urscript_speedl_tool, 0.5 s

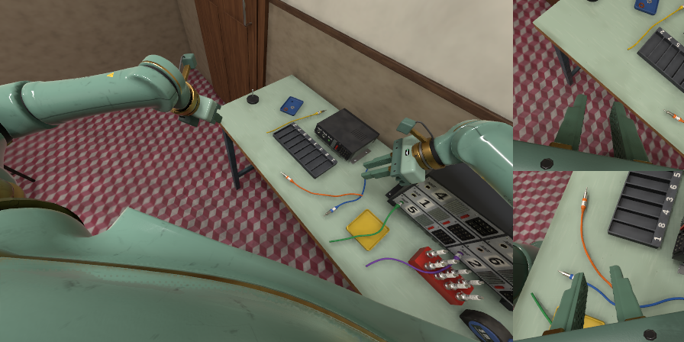R 309 455 277, -48 85 22, 41 -1 91, 26. L -124 387 412, 24 83 51, 90 0 -43, 27. Base. Camera 1431, 0 86 52, 100 0 0

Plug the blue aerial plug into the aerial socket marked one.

speedl(in_tool([0.047, 0.015, 0.049, 0.62, -0.01, -1.00]), a=5) # right
rq_move(194) # right
speedl(in_tool([0.000, 0.000, 0.000, 0.00, 0.00, 0.00]), a=5) # left
rq_move(192) # left
set_base([0.000, 0.000, 0.000])
